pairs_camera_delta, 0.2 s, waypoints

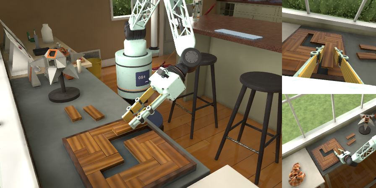R -36 97 919, -70 70 -15, -53 -37 76, 43. Base. Camera 581, -2 -90 -44

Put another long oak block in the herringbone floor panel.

position x=+18 y=+8 z=-1 rotation rx=-0.6 ry=+0.0 rz=-0.2 grip=-9 | base forward=+0 left=+0 turn_left=+0.0
